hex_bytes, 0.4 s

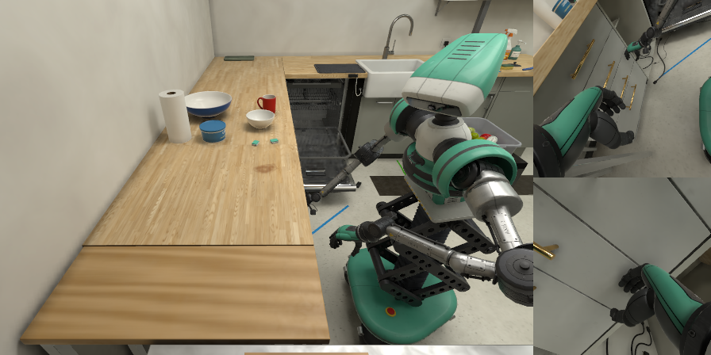R 61 1043 1134, -51 86 0, -86 -51 1, 44, tips 15 16 124, 21 78 126, 4 72 124, -12 78 122, -27 80 110. L 285 808 704, 0 100 0, 64 0 -77, 46, tips 15 -16 124, 21 -77 125, 4 -77 125, -13 -78 121, -27 -80 109. Base. Camera 1557, -1 57 82, 100 1 0

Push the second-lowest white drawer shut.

7FA7D97E67ED7F98057D080080080080080080080182E801800800800800800800800800800800800800855800800800800800800800800800800800800800800800800800800
